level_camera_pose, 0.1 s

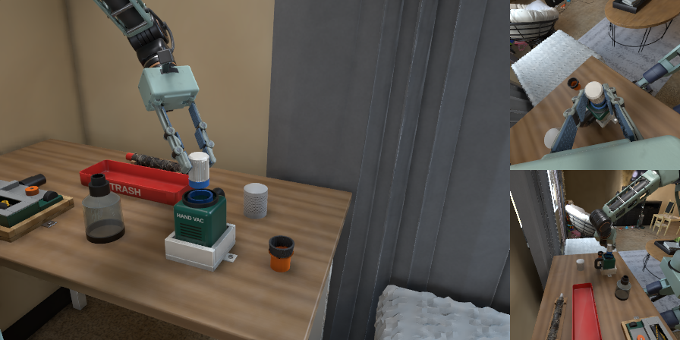R -101 247 642, 41 72 -56, -81 1 -58, 36. Base. Camera 448, 1 39 92, 100 -3 0
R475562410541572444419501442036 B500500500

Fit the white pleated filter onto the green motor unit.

R475563410541571443419500442033
